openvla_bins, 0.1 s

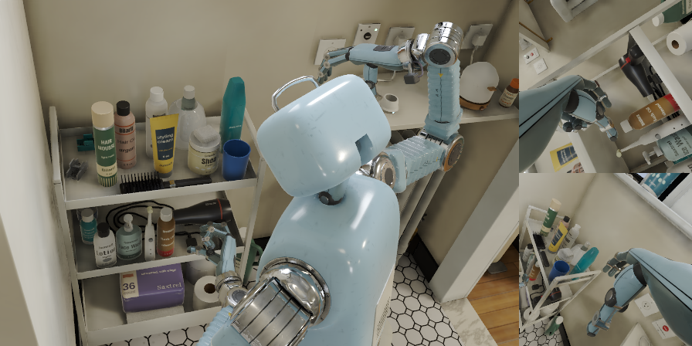R 203 -193 1242, -14 72 68, -80 -49 35, 108, tips 16 23 126, 25 155 127, 7 155 127, -11 156 122, -28 156 103. L -159 180 1418, -92 -24 30, -39 61 -69, 52, tips 16 -55 128, 25 -123 128, 6 -123 127, -9 -63 72, -20 -61 63. Camera 1749, 14 -71 -69

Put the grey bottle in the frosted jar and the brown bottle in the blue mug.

128 128 128 128 128 128 255 128 128 128 128 128 128 128 128 128 128 128 128 128 128 128 123 122 133 130 123 122 122 128 128 128 128 128 128 128 128 128 128 128 128 128 128 128
